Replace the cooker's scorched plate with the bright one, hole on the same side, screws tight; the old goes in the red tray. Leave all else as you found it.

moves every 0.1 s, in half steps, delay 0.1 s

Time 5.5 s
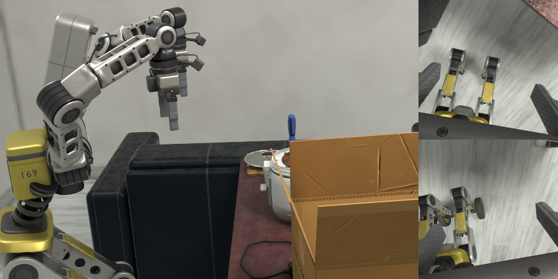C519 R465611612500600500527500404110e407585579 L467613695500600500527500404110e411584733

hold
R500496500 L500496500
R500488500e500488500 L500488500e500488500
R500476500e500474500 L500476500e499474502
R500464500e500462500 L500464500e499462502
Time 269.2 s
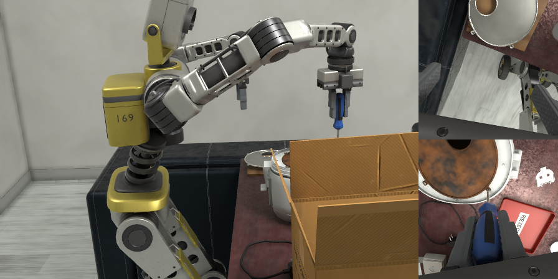C519 R576623639497600499599504515024e528559588 L516644755500600500507500400110e451605783

R500506500500516500500
R498508499
R500512500
hold
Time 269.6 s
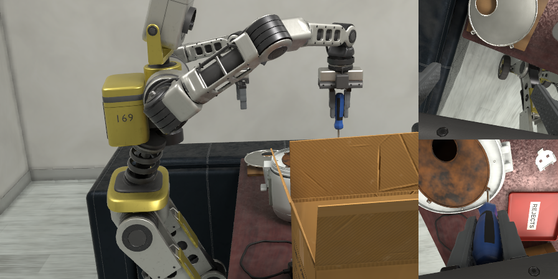C519 R577623639497600500600503493024e528558589 L516644755500600500507500400110e451605783

hold
R500514500499478502500
R498514499502460501500
R491512495504470493500
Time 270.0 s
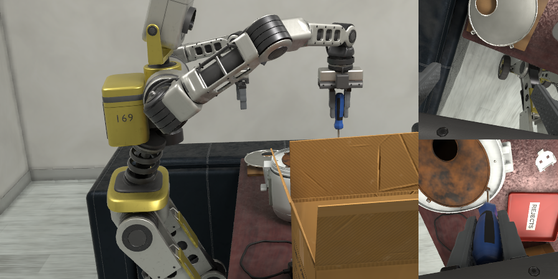C519 R577623639497600499600503503024e528558588 L515644755500600500507500400110e451605783

R485514495504484489500
R487514496503476490500
R496514499501458498500
R508514502497440510500
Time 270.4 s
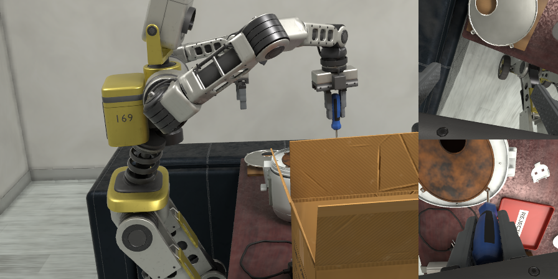C519 R574623638505600501598495522024e526557583 L515644755500600500507500400110e451605783

R513512506493426515500
R507514504495410509500
R499514502499396502500
R496512499500390500500e506516487
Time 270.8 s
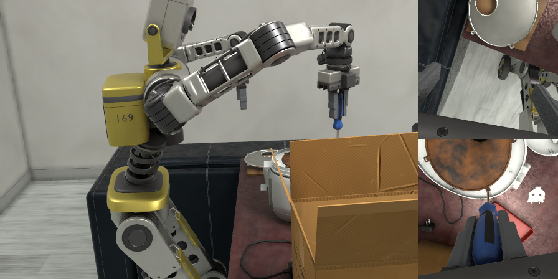C519 R576623639498600498577503564024e529561586 L516644755500600500507500400110e451605783

R496512499500388500500e505514489
R498512499500386500500e507518485
R499512497500386500500e509520486
R499512497499388502500e507520485
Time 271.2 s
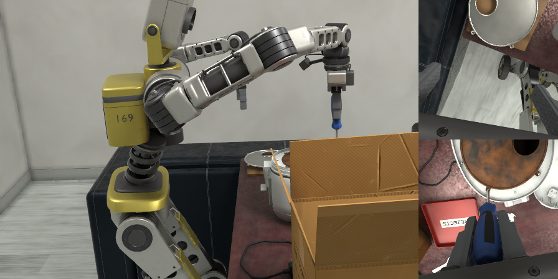C519 R575623639501600498497502600024e531565583 L515644755500600500507500400110e451605783

R499512497500388500500e507520485
R499512497500388500500e505520483
R499512496500388500500e505522483
R499512496500386500500e505520485
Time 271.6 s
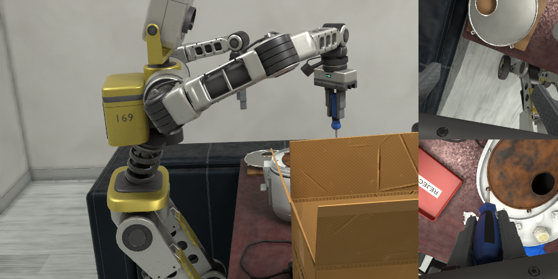C519 R574623639502600498433503575024e531567581 L515644755500600500507500400110e451605783

R501512496500386500500
R501512496500388500500
R503512497500388500500
R503512497500388500500
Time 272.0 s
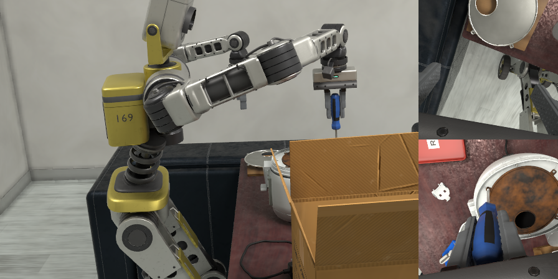C519 R574623638503600500400503503024e532571579 L515644755500600500507500400110e451605783

R503512497500386500500
R505512497500386500500e504518493
R505512497500388500500e505516497
R504512499500388500500e505518497
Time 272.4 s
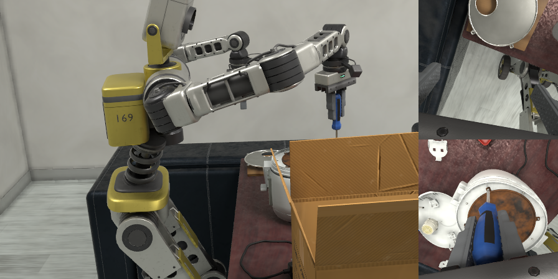C519 R575623637502600502429503430024e533574577 L515644755500600500507500400110e451605783

R504512499500388500500e508522500
R504512501500388500500e508518502
R504512501500390500500e506516502
R504512501500400500500e506518502
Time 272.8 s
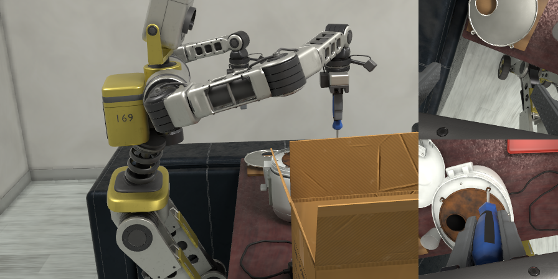C519 R575623637501600502501502400024e534577577 L516644755500600500507500400110e451605783

R504512501499418502500e505516504
R502512501499450502500e503508503
hold
hold
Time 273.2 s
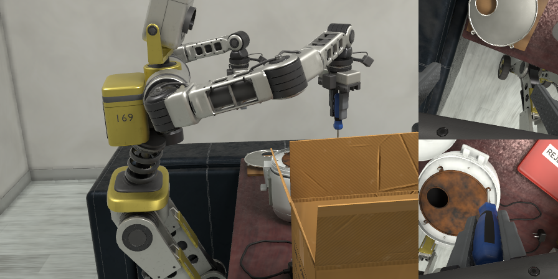C519 R576623638499600502554502416024e535578578 L516644755500600500507500400110e451605783

hold
R500506500501508503500
R500500500501524503500
R500498500499550502500
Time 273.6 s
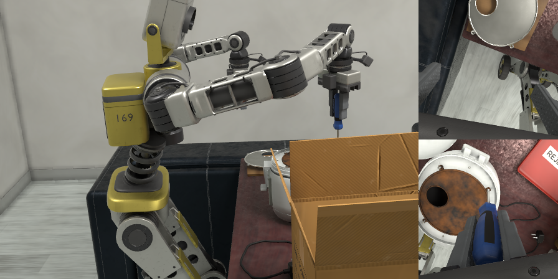C519 R576623638499600502553502415024e535578578 L516644755500600500507500400110e451605783

R501498498499576502500
R501498498499596502500
R501500498499608502500
R500500500497612503500e495484503
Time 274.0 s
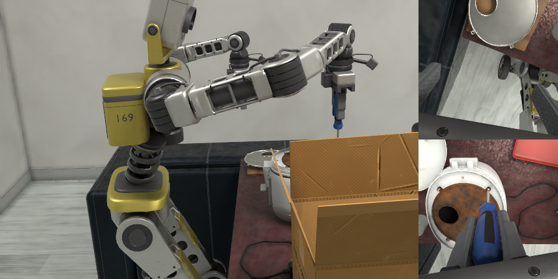C519 R576623637499600502504503400024e535577578 L516644755500600500507500400110e451605783

R500500500497612503500
R500498500497614503500
R500500500497614501500
R499500502497614501500e494484505
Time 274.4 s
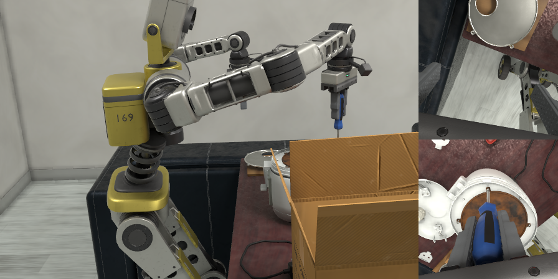C519 R576623637498600502428500431024e534574579 L516644755500600500507500400110e451605783

R499500502497612501500
R502500501497612501500
R500500500497614501500
R499500502497614503500e495480509
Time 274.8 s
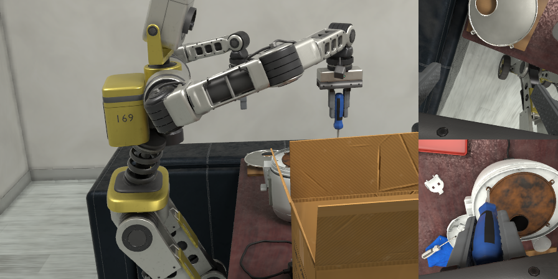C519 R576623638498600501402498518024e533571580 L516644755500600500507500400110e451605783

R499500502497614503500
R499498502496614501500
R499500502496614501500
R501500503496612501500
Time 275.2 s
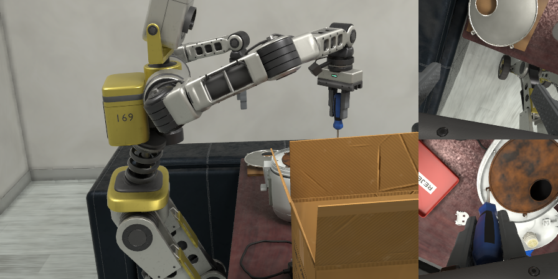C519 R576623638497600500448498586024e532567582 L516644755500600500507500400110e451605783

R501500503496612501500e491478514
R499498502496614501500
R499498502496614499500
R500500500496614499500
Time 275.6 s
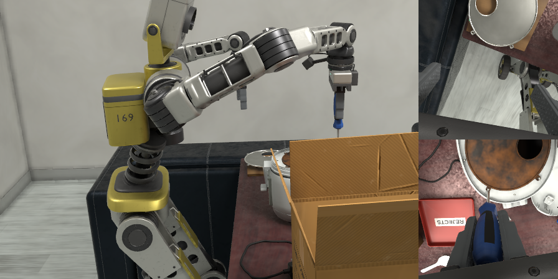C519 R576623638497600500530501596024e530562585 L516644755500600500507500400110e451605783

R502500501496614501500
R502500501496614501500
R501500503496610499500e488478517
R500500500496598499500
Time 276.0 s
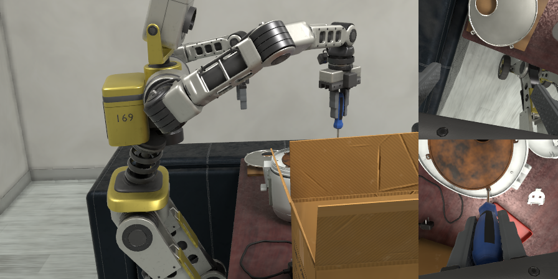C519 R576623639497600499586503550024e529560587 L516644755500600500507500400110e451605783

R500502500498582499500
R500504500500550500500
R500504500
R500508500
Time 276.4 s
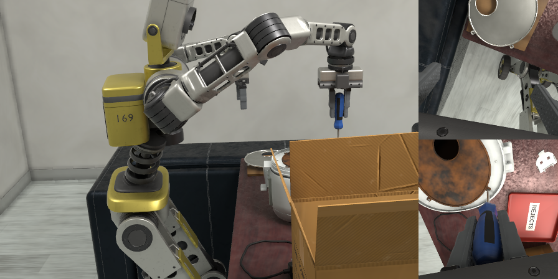C519 R576623639497600500600503494024e527557589 L516644755500600500507500400110e451605783

R500512500
hold
hold
R500512500499472502500
R498512499502448501500
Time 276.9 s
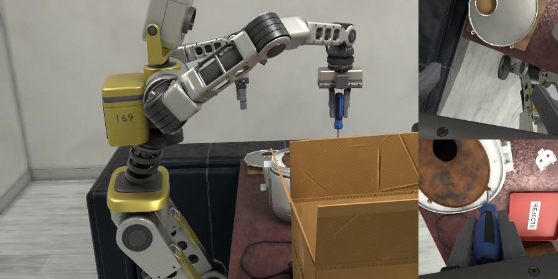C519 R576623639497600500600503495024e527557589 L515644755500600500507500400110e451605783

R493512496502460492500
R485512495504482487500
R489512496503482490500
R498512499500468500500
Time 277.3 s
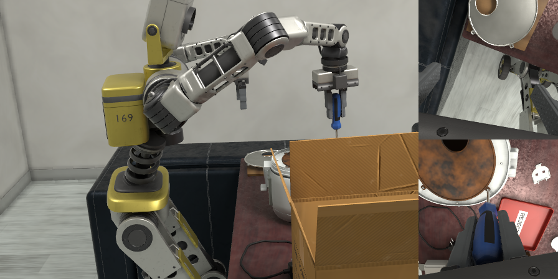C519 R574623638504600501598496519024e526556585 L515644755500600500507500400110e451605783

R508512502497448510500
R513512506494430513500
R507512504495412509500
R499512502499396502500e510518495
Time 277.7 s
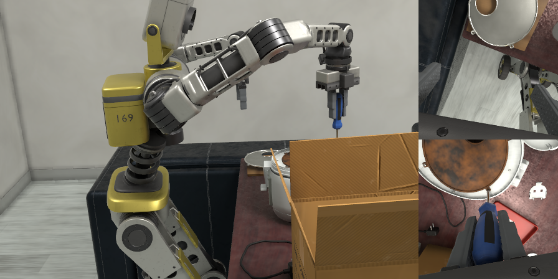C519 R576623639498600499583502556024e528559586 L516644755500600500507500400110e451605783

R496512499502388501500e507514485
R496512499502388501500
R498512499500388500500
R496512499500386500500
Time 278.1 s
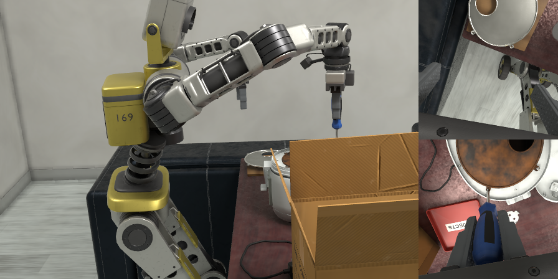C519 R575623639500600498518502598024e530562585 L516644755500600500507500400110e451605783

R499512497500386500500
R499512497499388502500
R499512497499388502500
R499512497500388500500e503516484
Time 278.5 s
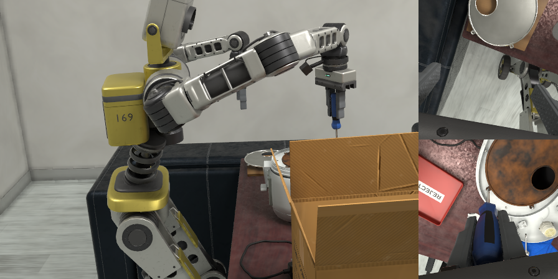C519 R575623639502600498441503581024e531566582 L515644755500600500507500400110e451605783

R499512496500388500500e502516486
R501512496499386502500e504520487
R501512496499386502500
R501512496499388502500
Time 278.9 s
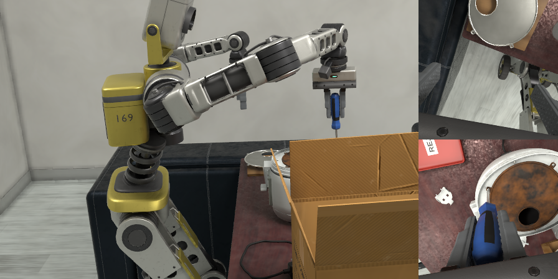C519 R574623638503600500401503513024e532569579 L515644755500600500507500400110e451605783

R501512496502388501500
R503512497502388501500
R503512497499386502500
R503512499499386502500e505516497
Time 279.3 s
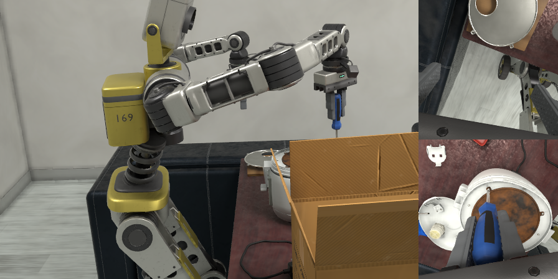C519 R575623637503600502422503438024e533573577 L515644755500600500507500400110e451605783

R503512499500388500500e504512499
R504512499500388500500
R504512499499388502500
R504512501499390502500
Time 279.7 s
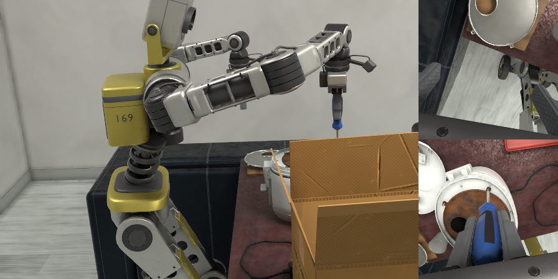C519 R575623637501600503491503400024e533575577 L515644755500600500507500400110e451605783

R502512501500400500500
R502512501500418500500
R502512501499452502500
R502512501499480502500
